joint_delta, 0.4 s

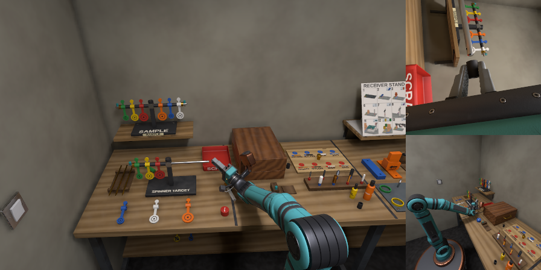R joints 21 -11 136 143 63 -75, 649 -100 160, 93 22 31, -35 20 91, 19. Base. Camera -215 454 939, 74 -42 -52, -51 -86 -4

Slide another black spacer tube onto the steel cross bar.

R477503499530492477481 B500500500
